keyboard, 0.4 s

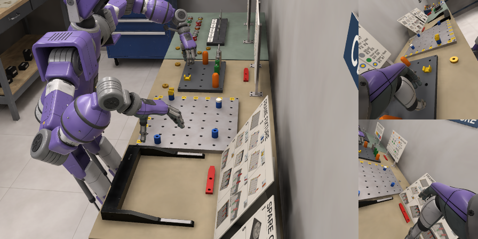R -94 680 977, 16 98 8, 88 -17 44, 96, tips 15 -12 123, 21 106 124, 4 106 125, -13 107 122. L -4 870 1856, 0 100 -1, -43 0 90, 36, tips 15 -21 125, 24 -72 126, 6 -72 125, -10 -40 66. Base. Camera 924, -3 55 83, 100 6 0

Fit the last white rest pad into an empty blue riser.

L> d19 f14 w69 q8
